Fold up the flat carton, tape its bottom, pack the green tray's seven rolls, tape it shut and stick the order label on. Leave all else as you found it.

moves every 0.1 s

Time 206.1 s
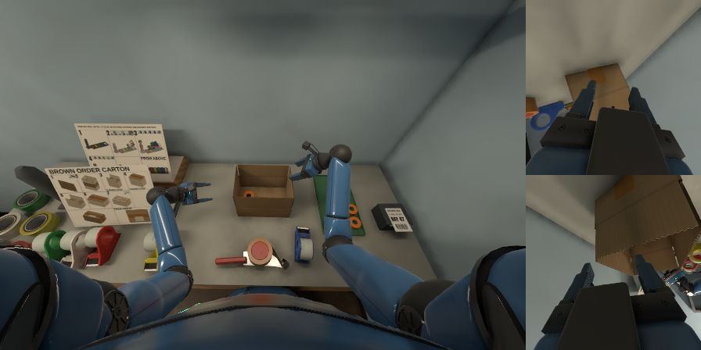C552 R541654378445577532457507410076e563642287 L439680365561562548486449585060e438650265 E500552

R550503516499511498500
R550507515498512498500
R550510514498512499500
R550513512498512499500
R550515511497513498500
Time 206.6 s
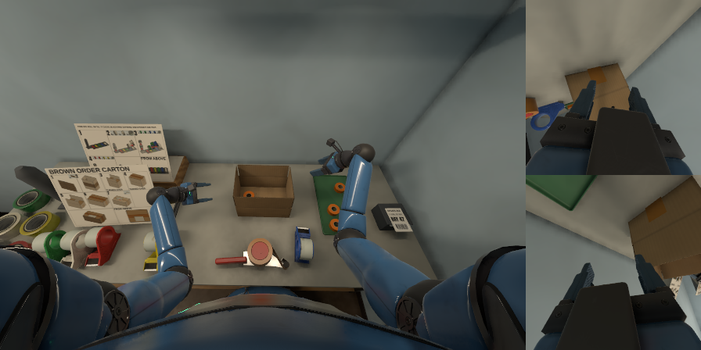C552 R566658385454580539441505420076e572638291 L439680365561562548486449585060e438650265 E500552

R549518508496513498500
R549519506497512498500
R548522504497512499500
R547524502497512499500
R546527499497512498500
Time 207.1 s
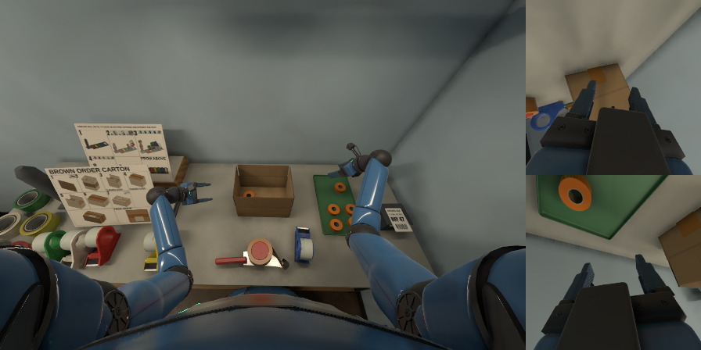C552 R596671389466583543422501437076e581635293 L439680365561562548486449585060e438650265 E500552

R543529498496511498500
R536534497497510498500
R528536496498508498500
R516523497498505499500
R505507499
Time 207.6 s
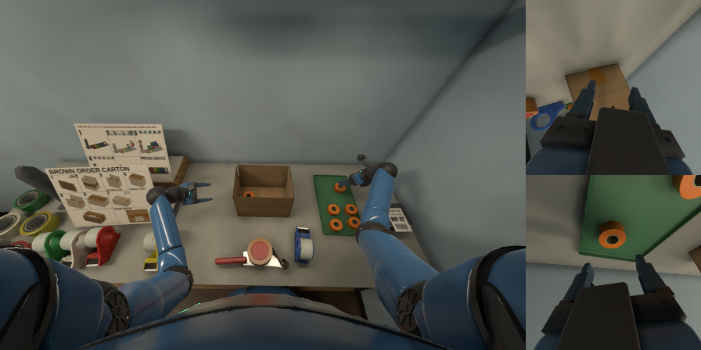C552 R613687387474587543413499450076e587632293 L439680365561562548486449585060e438650265 E500552

hold
hold
hold
hold
R498513502
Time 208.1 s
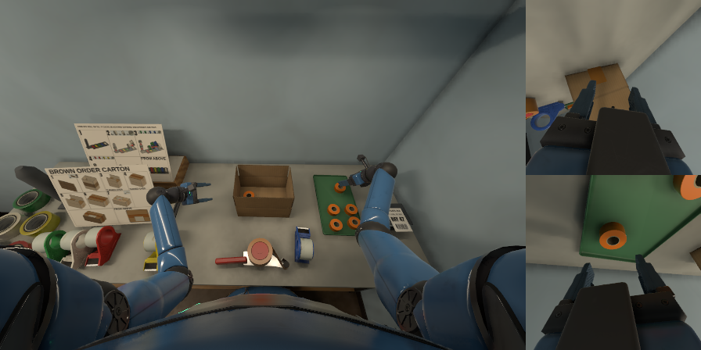C552 R613687387475587543413500450076e587632293 L439680365561562548486449585060e438650265 E500552

R495525503
R494528502
R496524502
R498520501
R500516500
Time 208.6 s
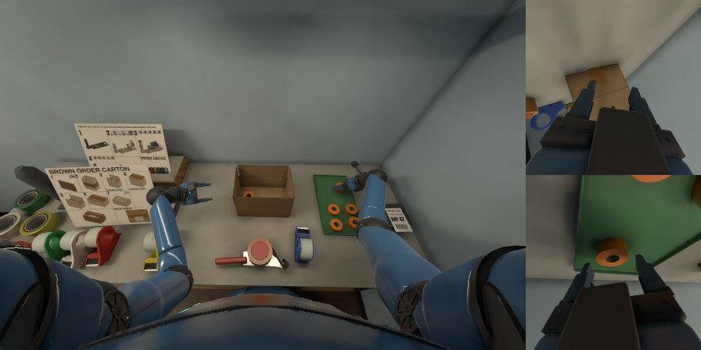C552 R611701388475587543413500450076e587630296 L439680365561562548486449585060e438650265 E500552

R500509499
hold
hold
R500500500500500500473
hold
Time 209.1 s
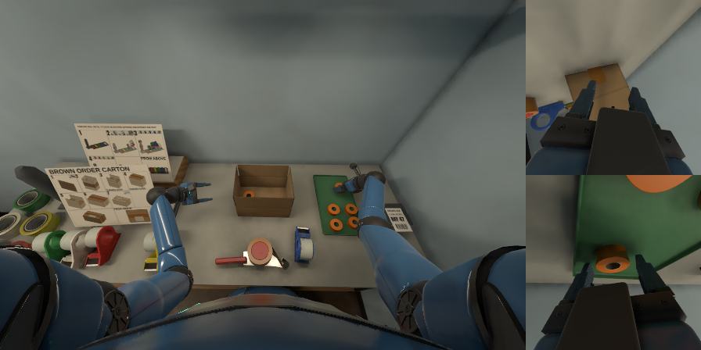C552 R611703388475587543413500450076e588629297 L439680365561562548486449585060e438650265 E500552

hold
hold
hold
hold
R499496500
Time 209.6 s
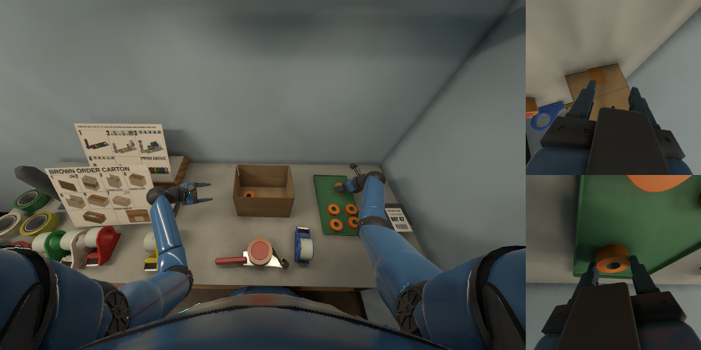C552 R611703388475587543413500450057e588629297 L439680365561562548486449585060e438650265 E500552

R493480502501498500491
R484464503501495501500
R473459501500493501500
R465459499500491502500
R459463497500489502500
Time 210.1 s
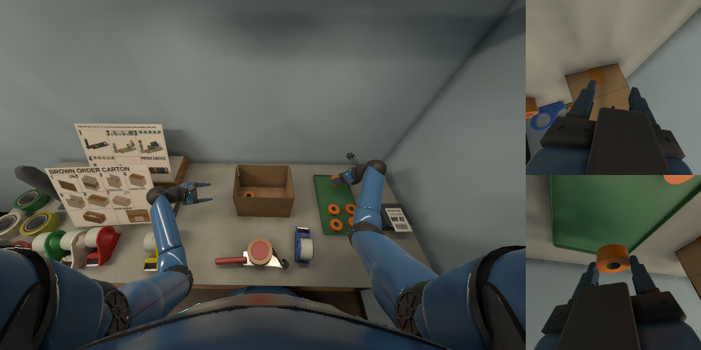C552 R598684389469586541420499441057e582634294 L439680365561562548486449585060e438650265 E500552

R455466495500488502500
R453469493500487502500
R453471491500487502500
R452472490501488502500
R452472489501488502500
